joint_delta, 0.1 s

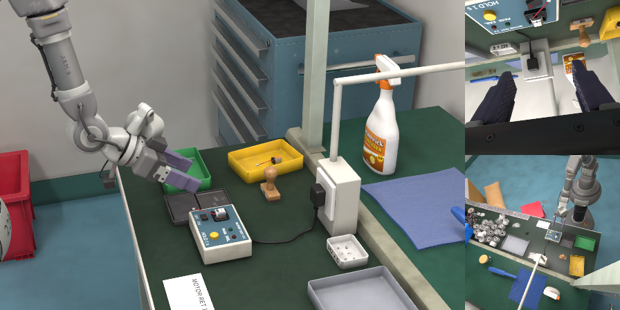R joints 13 35 -8 133 -26 -46 12, 538 -120 159, 82 0 -57, 1 100 0, 70. Torso joints 91. Camera 328 -1212 837, 23 84 -50, 96 -28 -2

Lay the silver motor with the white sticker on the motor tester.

done
